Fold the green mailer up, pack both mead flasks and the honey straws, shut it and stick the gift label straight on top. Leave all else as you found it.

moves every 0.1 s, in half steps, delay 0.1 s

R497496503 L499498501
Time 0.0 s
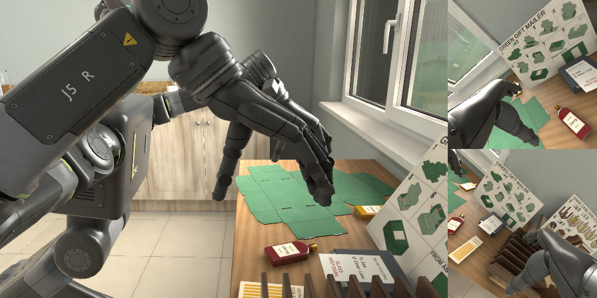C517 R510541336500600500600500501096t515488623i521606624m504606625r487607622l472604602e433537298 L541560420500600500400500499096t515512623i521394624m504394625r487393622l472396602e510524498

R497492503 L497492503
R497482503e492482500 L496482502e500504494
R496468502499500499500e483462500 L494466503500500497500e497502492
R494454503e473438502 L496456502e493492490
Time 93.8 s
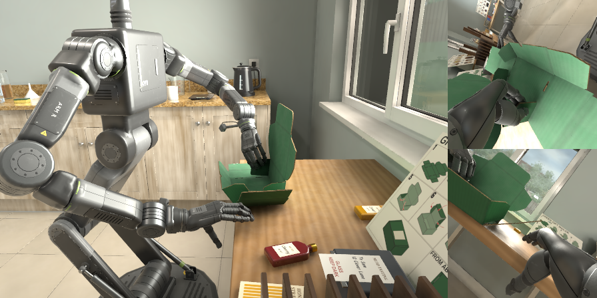C517 R503615436567573514571431515096t515488623i521604625m504606625r487607621l473602603e398553394 L526604526537593495522497597000t516458623i520446625m505449625r488451621l472450610e489532620

R504432542499498510500 Lm499511494
R498434545502500510500
R499442557507510510500
R500456564512520514500i500503499 Lt502463478i499526486m501513493
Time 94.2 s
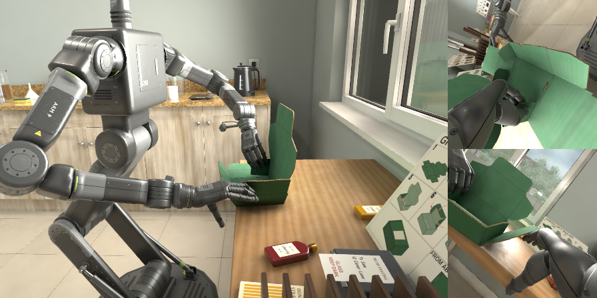C517 R504603444562577515575436515096t515488623i521604625m504606625r487607621l473602603e394553395 L526604526537593495522497598000t515458623i520446625m504449625r487451621l472450610e489532620

R500472566516526515500
R500480564517528514500i501504499 L500500500500500497500
R502480565519528512500 L496504502500500492500
R503480558516526512500 L492508500501500484500m500512494
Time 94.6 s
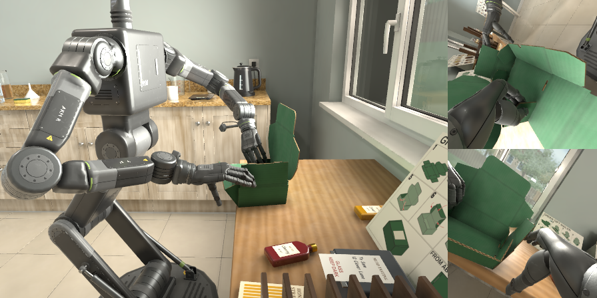C517 R504596459557581513582444493096t515488623i521606624m504606625r487607621l473602603e400561402 L526604526538592495522497598000t515458623i520446625m505449625r488451621l472450610e489533620

R502488535510516507500 L490510499501500482500
R502494513 L490510499501500482500
L496512499501500487500t501462477m496510494
Ri500502499 L499516499
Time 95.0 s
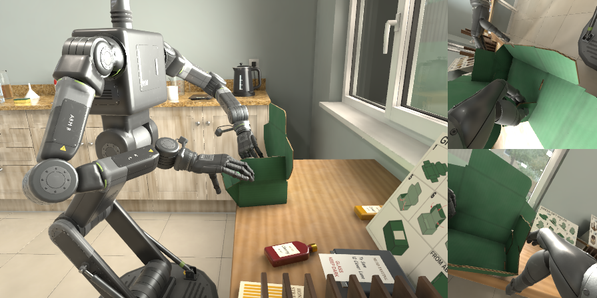C517 R504594465554583512583448481096t515488623i521606624m504606625r487607621l473602603e401566407 L525605526548587495521494598000t516459624i521447625m509449626r488451621l472450610e486536621

L500520500
L501524501t503462477m500512493
Lt507461476i499522489r501504498
hold
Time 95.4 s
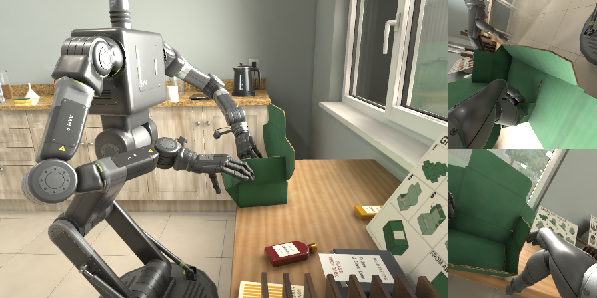C517 R503594465555583512583448482096t515488623i521604625m504606625r487607621l473602603e401566407 L525606526551586494521494598000t514459624i520446625m507449625r488451621l472450610e485537621

hold
Ri500504499
Rt500503501i500502499r500499500l499500500
R513500498501500501500t500508502i500495501m500495500r500495500l500496502
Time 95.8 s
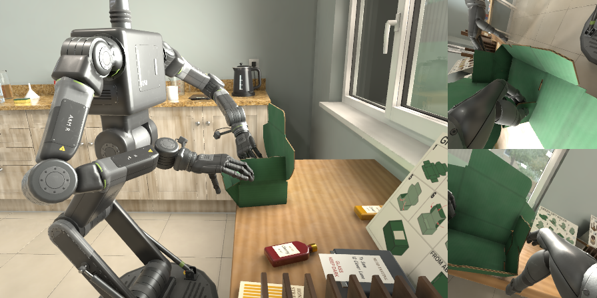C517 R503594465555583512583448482096t515488623i521606624m504606625r487607621l473602604e402566407 L525606526551586494521494598000t516459624i521446625m508449625r488452620l472450610e485537621

R527498498503500500500t500508501r500495500e521500498
R537496496i500493501r500495500
R540496496503500500500t500500499m500495500r500496500
R538496498503500500500t500506502i500496501m500499500r500494500l499501500 L499524504
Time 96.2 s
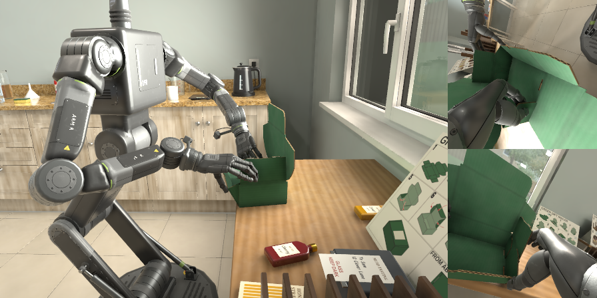C517 R508594465555583513583448481090t515495624i521599625m504601625r487601621l473596606e405566407 L525606526551586494521494598000t516459624i521446625m508449625r488452620l472450610e485537621

R538496498504500498500t500518503i500492502m500496500
R531498496t500502501i501500500m500499500r500499500l499503499
Rt500498499i500502499r500502500
Rt499492498
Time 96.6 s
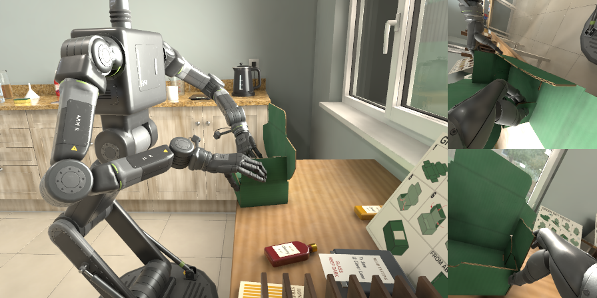C517 R515593465555582515583448480081t515501626i521594626m504598625r487597621l472598606e410567408 L525606525551586494521494598000t516459624i521446625m508449625r488452620l472450610e485537621

Rt500495498
hold
hold
R503500500
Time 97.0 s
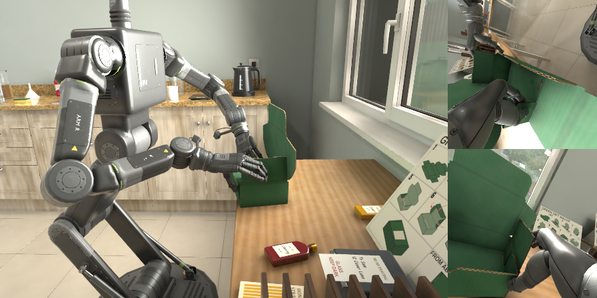C517 R515593465555582515583448480089t515494624i521597625m504598625r487598621l472598606e410567408 L525606525552586494521494598000t516459624i521446625m508449625r488452620l472450610e485537621

Rt500501500
R503500500500498497500t501502501
R506500503500492492500
R507502507495488487500t501503501
R505500513487492490500
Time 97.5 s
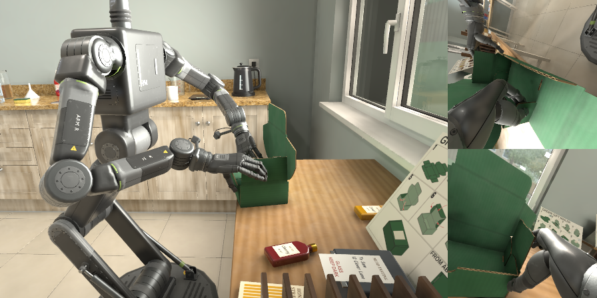C517 R515593465557581516582446482089t515493624i521597625m504598625r487598621l472598606e409567408 L525606525552586494521494598000t516459624i521446625m508449625r488452620l472450610e485537621

R502500518480496495500
R502502524474496498500t501503501e517510511
R501504525470492497500t501503501
R502510524470484497500i502499501
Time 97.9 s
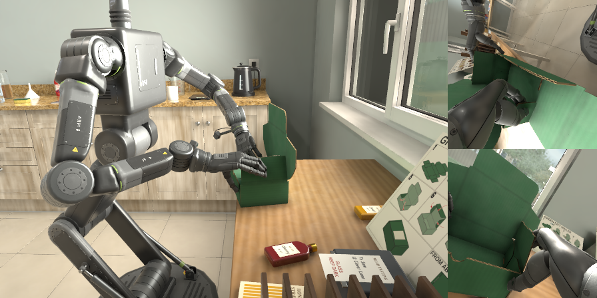C517 R515593468560579509580440493088t514495624i519598625m504598625r487598621l472598606e410568409 L525606525552586494521494598000t516459624i521446625m508449625r488453620l472450610e485537621

R502514521473478499500t501503501
R505512518478482506500
R507508515479486513500t501503500i504498500
R510506515481490518500
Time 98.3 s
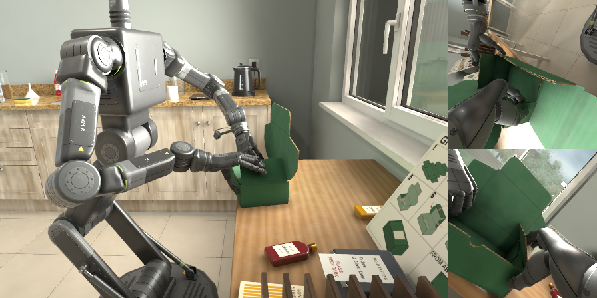C517 R515595470560580500579440513087t515496625i518599625m504598625r487598621l472598606e414567408 L525606525552586495521494598000t516459624i521446625m508449625r488453620l472450610e485537621

R509508514481490518500i505499500
R510512512482488519500
R510516510482482522500i505499501
R510518510485476524500
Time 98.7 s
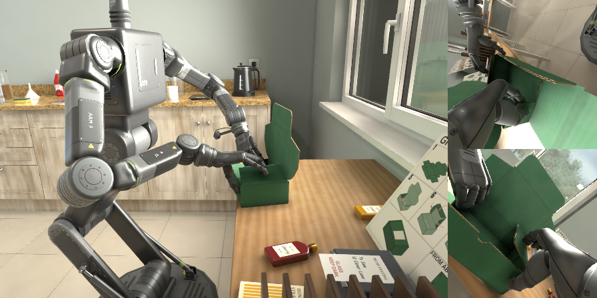C517 R516596472551586492584453527087t515496624i520598625m504598625r487598621l472598606e425565406 L525606525552585495521494598000t516459624i521446625m508449625r488453620l472450610e485537621

R509518508489474526500i504498501
R507520510492478526500i503497501
R506524511489484526500i501497500m500499500
R507526510484490520500i500497500e548486504
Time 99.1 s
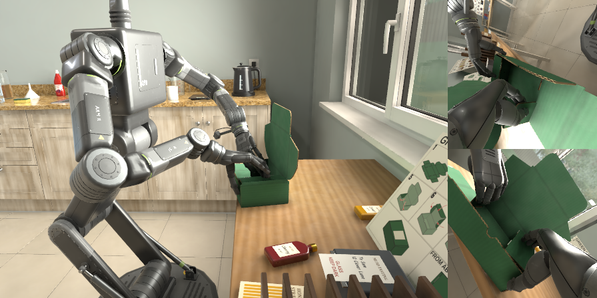C517 R517598474540591492585467542089t515495624i524598626m504600625r487598621l472598606e432560403 L525606526552585494521494598000t516459624i521446625m508449625r488453620l472450610e485537621

R506528506479496516500i498500500m501496501
R507528504475502515500t500504502i497501500m501495501
R507528501471508514500t500505502i497502500
R508522497469510512500m500497500r500497501
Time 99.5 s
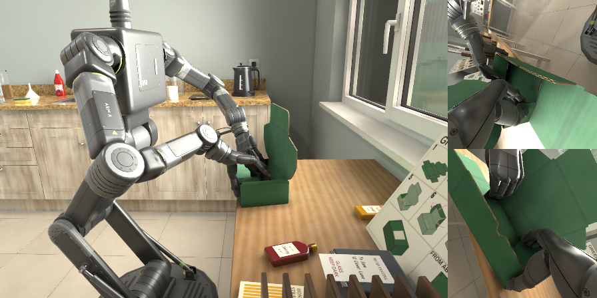C517 R517603476530593481586482548088t516495624i523597626m504599625r487601621l472598606e440559406 L525606526552585494521494598000t516459624i521446625m508449625r488453620l472450610e485537621

R507518493472510512500
R508512486479508510500t499505501m499500500r500495501
R505510480483502509500m500502500
R497508477487492507500t499505500
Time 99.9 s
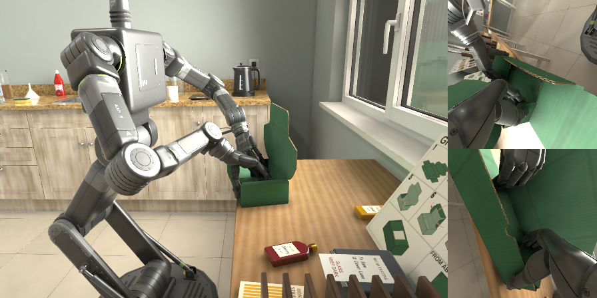C517 R518605475523589461589497545086t516496625i521598626m504596625r488601621l472598606e447561413 L525606526552585494521494598000t516459624i521446625m508449625r488452620l472450610e485537621

R489508476490480507500r499494501
R487504473497472511500t498503499
R491500472506466514500t498500499r499493502
R496500475509468514500t499497500r499493502
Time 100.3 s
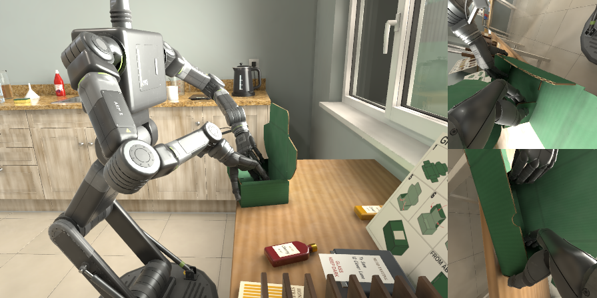C517 R516606471525588461580504559082t515501625i521598626m504598625r488601621l472598606e446556405 L525606526551586494521494598000t516459624i521446625m508449625r488452620l472450610e485537621

R501500479512472511500t500496500r499492502
R501500482512474511500e497456459
R502500480513472512500t501498500r500493501
R507502481513474512500
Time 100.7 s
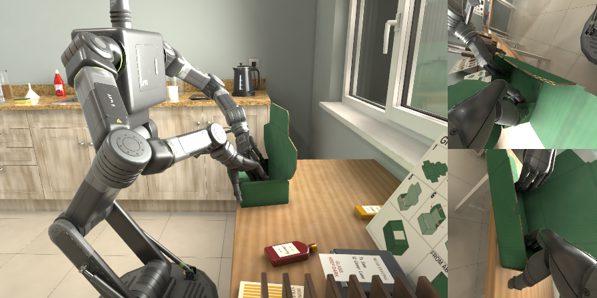C517 R515605468526592471567504574086t514497625i521598626m504598625r487599622l472598606e445550399 L525606526552586494521494598000t516459624i521446625m508449625r488452620l472450610e485537621

R509504481512474514500r501493500
R509502484510474512500r501494500
R509502484509478511500
R508502488506488508500
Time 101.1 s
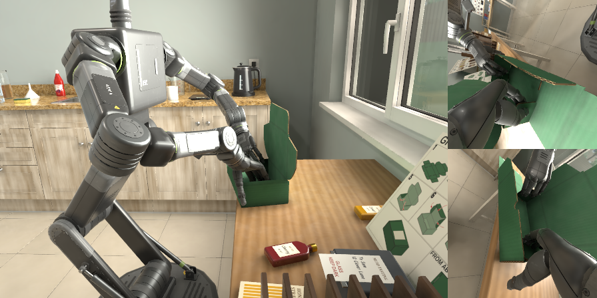C517 R517605466523596484551502586087t515496625i521598626m504598625r487596622l472598606e447541394 L525606526552586494521494598000t516459624i521446625m508449625r488452620l472450610e485537621

Rr500497500
hold
Rr499498501
Rr499496501l500499500
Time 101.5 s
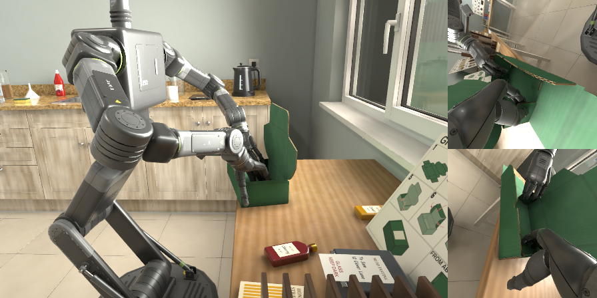C517 R517605466521597488546501589087t515496625i521598626m504598625r488596621l472598606e449538393 L525606526552586494521494598000t516459624i521446625m508449625r488452620l472450610e485537621

R507504493502492504500t500504500i500496500m500495500r499498500l500496502
R517504488503476511500r499500500l500495502
R525502485506468514500i500496500m500495500r500501500l500499500
R529502486507466515500t500503500i500496500m500495500
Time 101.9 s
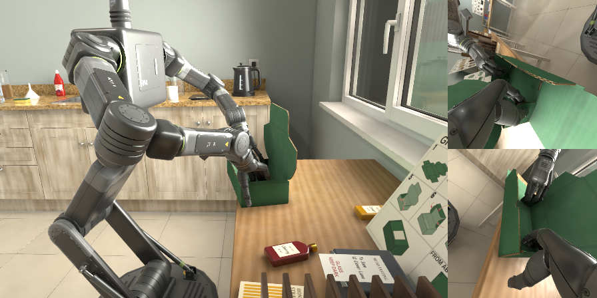C517 R519605465518598491535502594080t515499625i521594626m504594625r488597621l473594607e451536393 L525606526552585494521494598000t516459624i521446625m508449625r488452620l472450610e485537621

R528502488506466514500t500503500m499500500l499502500
R527500492506464514500t500503500i500496500m499500500
R525498494503464514500t500503500i500496500m499500500
R527498495502464513500t500503500i500501500l500502499
